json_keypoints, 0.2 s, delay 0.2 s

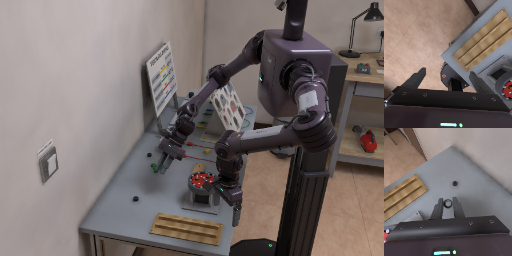R 533 -20 129, 51 35 -78, 58 -82 1, 22. L 328 322 170, -1 -1 -100, 36 -93 0, 109. Base. Camera 608 1370 1069, -13 -87 -47, -99 13 3
{"right": {"points": [471.6, -62.3, 222.7, 520.9, -2.5, 128.6, 545.3, -37.1, 129.0]}, "left": {"points": [328.8, 322.4, 290.4, 351.0, 261.6, 170.6, 304.9, 381.7, 170.2]}, "base": [0.0, 0.0, 0.000]}

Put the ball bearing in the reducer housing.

{"right": {"points": [391.0, -42.5, 252.1, 434.7, 19.4, 158.6, 449.4, 5.8, 158.6]}, "left": {"points": [329.0, 322.5, 290.4, 351.2, 261.7, 170.7, 305.1, 381.8, 170.2]}}
